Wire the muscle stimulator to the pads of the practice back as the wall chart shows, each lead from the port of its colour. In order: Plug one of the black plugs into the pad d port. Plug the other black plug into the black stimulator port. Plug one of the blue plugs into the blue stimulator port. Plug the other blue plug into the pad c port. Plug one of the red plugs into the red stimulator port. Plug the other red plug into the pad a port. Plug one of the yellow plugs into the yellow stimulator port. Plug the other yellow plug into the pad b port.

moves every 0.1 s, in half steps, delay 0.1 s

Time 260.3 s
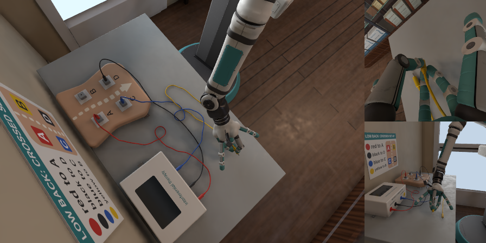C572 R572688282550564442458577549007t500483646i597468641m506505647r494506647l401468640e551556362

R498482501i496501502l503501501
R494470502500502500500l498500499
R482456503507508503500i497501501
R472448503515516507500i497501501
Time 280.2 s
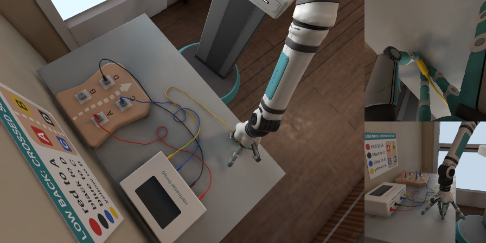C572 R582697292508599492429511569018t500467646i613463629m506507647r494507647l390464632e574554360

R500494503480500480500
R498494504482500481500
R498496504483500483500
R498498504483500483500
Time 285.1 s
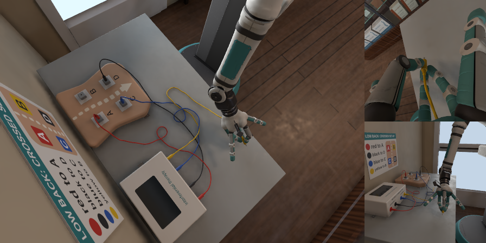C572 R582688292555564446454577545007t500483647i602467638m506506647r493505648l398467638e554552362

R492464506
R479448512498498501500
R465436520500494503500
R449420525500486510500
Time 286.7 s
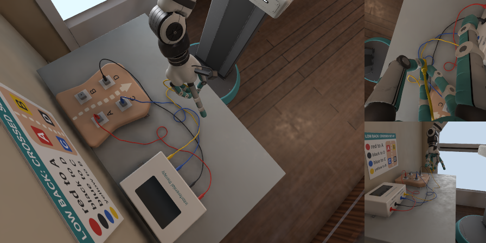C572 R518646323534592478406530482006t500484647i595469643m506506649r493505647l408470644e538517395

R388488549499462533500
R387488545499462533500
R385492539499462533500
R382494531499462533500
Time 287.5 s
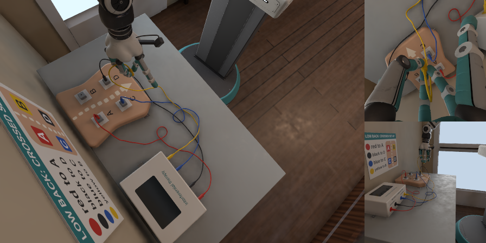C572 R467643336499599484428489432006t500484647i595469643m506506649r493505647l410471645e527519402

R382508480498462531500
R383512479497470527500
R382520480498478521500
R387538488499486513500
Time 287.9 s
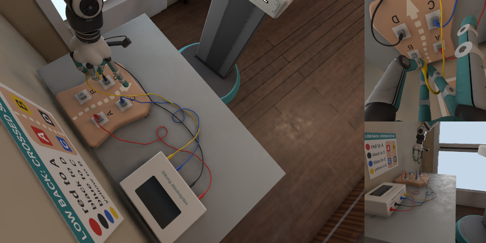C572 R440646331484597480450475417006t500484647i595469643m506506649r493505647l410471645e518528399

R399556497
R425572502
R455580506
R478572504
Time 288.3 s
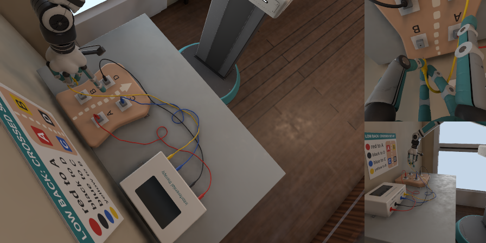C572 R421659330482596480455474415006t500484647i595469643m506506649r493505647l410471645e506546396

R491556501
R498538501t500506497i505498497m494493496r506495496
R501526502t500505498i506498496m495494496r506496497l498499499
R503512500498500501500i507498495l496498498
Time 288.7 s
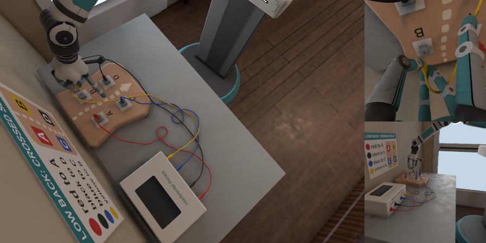C572 R419670331481596480455473415006t500484647i596469643m506506649r493505647l410471645e502556394

Ri506498496l495498497
Ri505498496m494494496
hold
hold
hold
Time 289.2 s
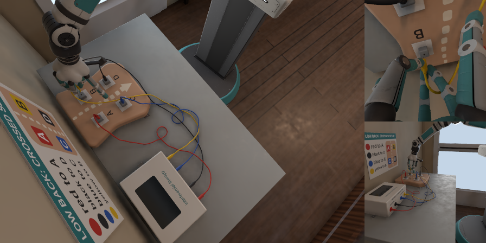C572 R419671330481596479455473415006t500483647i600467640m506506649r493505648l405469642e502557394

Ri504499497l499500499
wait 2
R501500502499500498500
R499504498496498495500
R498508497494496492500
R499508498494496492500
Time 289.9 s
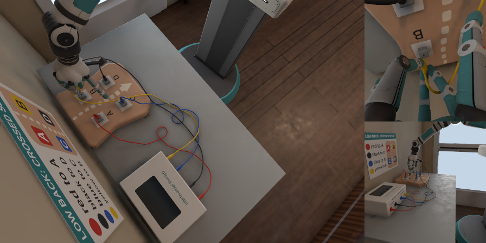C572 R419672330483596478455472415006t500483647i600467640m506506649r493505648l404469641e501558394

R500506503496498495500
R500504503
R501504502
R503504500
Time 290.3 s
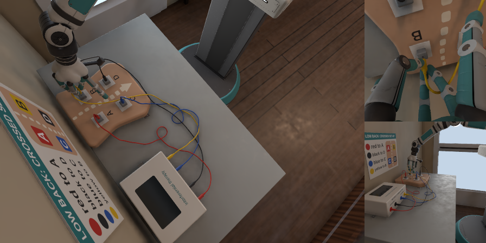C572 R418674330487596475455472415006t500483647i600467640m506506649r493505648l404469641e499562395

R502502499
hold
R500502500
R500502500
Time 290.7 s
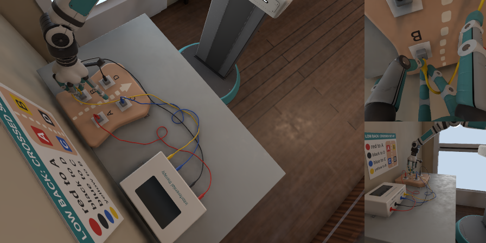C572 R418675329487596475455472415006t500483647i600467640m506506649r493505648l404469641e499562395

R500502500t500506497r506495496
R502504499t500507497i502499498m493493496r507495496l501500501
R503508500t500508496i501500499m493492495r507494495l503501502
R501510502l504501503
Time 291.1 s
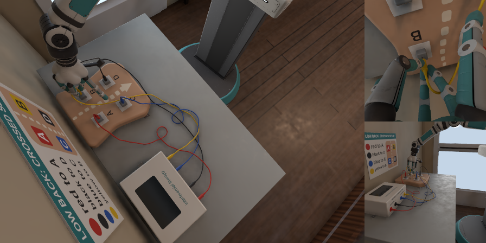C572 R418675329487596475455472415006t500484647i599468640m506506650r493506648l404469641e499563394

Ri502500499l505501503
Ri502499498l504501502
hold
hold
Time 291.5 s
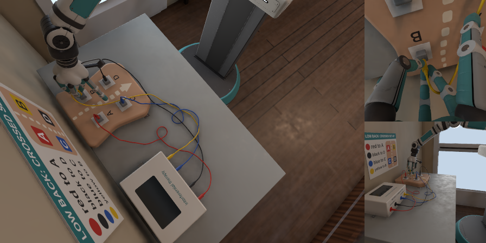C572 R418676329487596475455472415006t500485646i599468641m506507650r494506648l409470644e499564394

R501500502t500506497m494492495r506494496
R503498500t500502498i506498496m497498496r502500497l492497495
Rt500498500i511497492m503505497r497507499l484495490
R501496502500500500500t500496500i511496491m505509497r495510499l479493486
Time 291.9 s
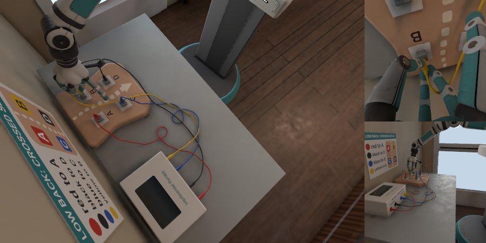C572 R418676329487596475455472415006t500485646i600467639m506507650r494506648l409470644e499564394

R501490502505500496500t500496501i508498493m505509498
R502484503511502495500i504499496m504507499l491497492
R502482503513502493500m502503500l497499497
R501482504511500495500
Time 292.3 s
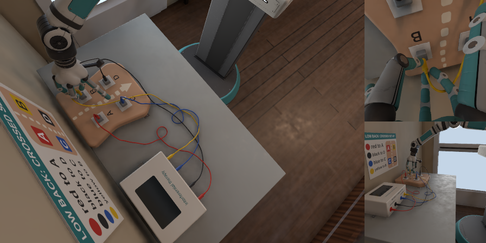C572 R419675329489597479454477414021t500481647i609465633m511515646r489515647l389464631e499565394

R501488504508500497500m501501501
R502494503l496499497
hold
Rl498500498
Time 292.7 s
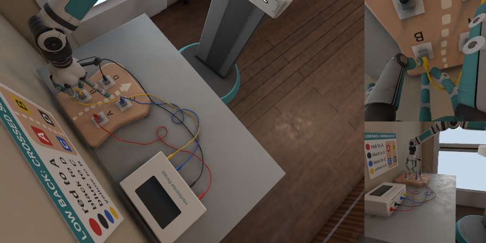C572 R419673330492599485454483413023t500480647i609465633m512516647r489516647l389464631e499567393

hold
hold
hold
Rm499500500
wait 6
Rt500502500m499498500r501498500
R501498502499500498500t500505500m497496500r503495500
Rt500505500m497496500
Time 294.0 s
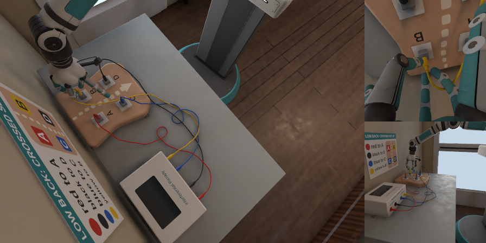C572 R419673330492599485454483413021t500481647i609465633m511515647r489515647l387464629e499567393

Rt500506500m497495500r504495500
Rt500502499m499498499r502498499
R501496502t500506497i502499498m497496497r503495497l503501503
Rt500501499i504498496m499499499r501499499l500499500
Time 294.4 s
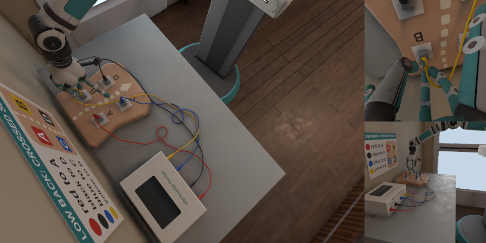C572 R419673330492599485453483413010t500487646i609465633m508511646r493510647l387464629e499567393

Rt500503499i503499497m498497499r502497499l502500501
Rt500504498i499500500m497496498r503496498l505501504
Rt500505498i495502504l506502505
Ri494502505l506502505
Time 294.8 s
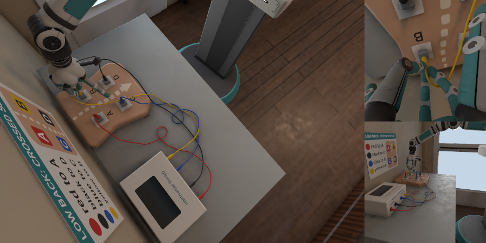C572 R419672330492599485453483413004t500490645i607465634m507508645r494507645l391464632e499567393

Ri496501503l506502505
Ri498501501l506502505
Rr503497498l506502504
Rl506502504
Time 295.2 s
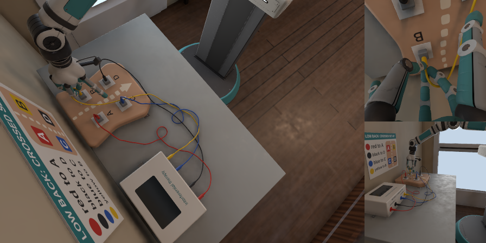C572 R419672330492599485453483413003t500491645i599468641m506508645r494507645l397466638e499567393

R501500502498500501500i502499499l506502504
R501504502500498503500l507502504
R502504503l506502503
R505506504500500500500
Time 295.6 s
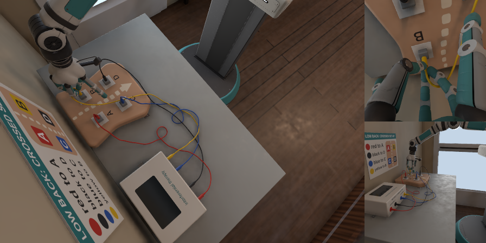C572 R418673330491598484454482413003t500491645i599468641m506508645r494507645l405469642e499567393

R505508504l503501502
R504510505l503501502
R504512505
R506512505l501501500
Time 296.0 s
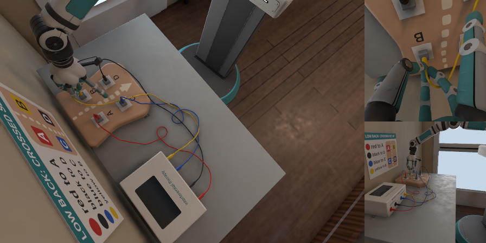C572 R419673330491598484454482413003t500491644i600468640m506508645r495507645l409470645e499567393

R506512505
R505512504
R505514504l501500500
R505516504
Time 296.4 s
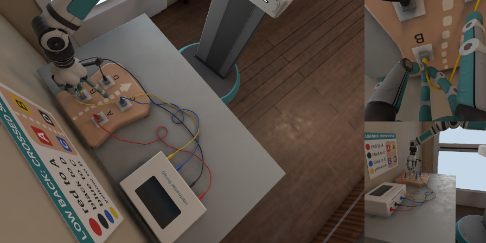C572 R419674330491598484454482413003t500492644i600468640m507509645r495508646l410471645e499567393

hold
R504518505
R505520504
R505522504
R505522504
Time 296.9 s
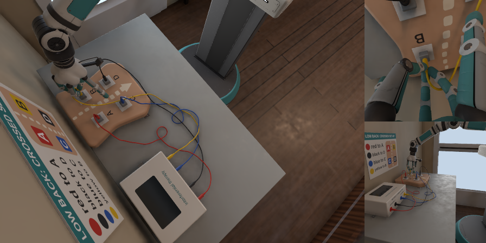C572 R419674330491598484454481413003t500493644i600468640m507509645r495508646l411471645e499567393

R505520504
hold
hold
R504508502t500498501i501500499m499498499r501498499l497499499
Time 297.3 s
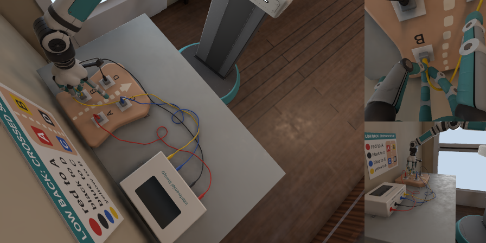C572 R419675330491598484454481413003t500493643i600468640m507510646r495509646l411471645e499568393

R501498502t500488503i506498495m505506501r495506501l489497494
R501496502t500481502i507498495m511515501r489515501l483494490
R501496502t500479502i509497493m511516501r487517501
R501492502t500483501i509497492m510514501r489515501l488496491
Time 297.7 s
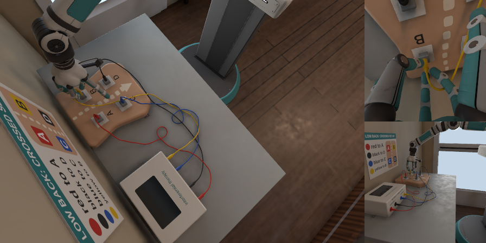C572 R419675330492598485454482413025t500479646i605466636m512517646r489516646l399467639e499568393

R502490503i506498495m506509500l491497492
R502490503m505506500r497504500l493498494
R501492502i504499496m503505500
R503490500i502499498m503504501
